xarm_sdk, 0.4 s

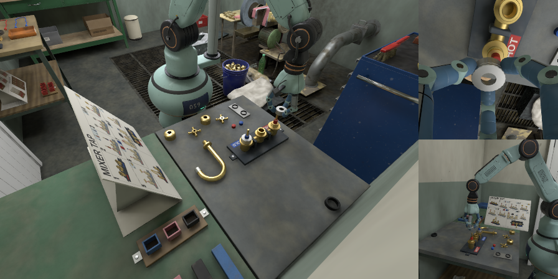R 468 133 153, 1 0 -100, -96 29 -1, 32, tips 0 -23 146, 20 12 146, -21 12 146. Base. Camera 792 -408 600, -57 39 -72, 57 82 0
arm.set_servo_cartesian([467.9, 132.9, 153.0, -179.4, 0.1, -106.9])
arm.set_gripper_position(189)
arm.move_thumb(0.0, -23.2, 145.5)
arm.move_index(20.5, 12.1, 145.8)
arm.move_middle(-21.3, 12.1, 145.8)
base.move(0.0, 0.0, 0.0)

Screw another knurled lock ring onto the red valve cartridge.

arm.set_servo_cartesian([453.4, 146.1, 104.3, -179.7, 0.5, -100.4])
arm.set_gripper_position(102)
arm.move_thumb(0.0, -10.2, 139.6)
arm.move_index(3.4, 3.0, 137.7)
arm.move_middle(-4.3, 2.0, 137.8)
base.move(-0.2, 0.0, 0.0)
